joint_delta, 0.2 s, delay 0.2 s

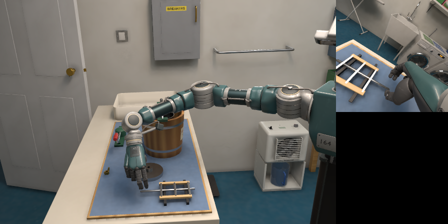R joints 71 81 -80 64 128 -71 -69, 478 -511 71, -9 8 -99, 71 70 0, 36, tips 15 21 124, 24 72 125, 6 73 125, -10 40 66, -21 39 60. Torso joints 659. Base. Camera 1119 220 729, -68 -63 -37, -67 74 -3

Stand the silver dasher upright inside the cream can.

R470485497473519517467490t500505500i500493500m500494500r500500501l500500499 B500500500
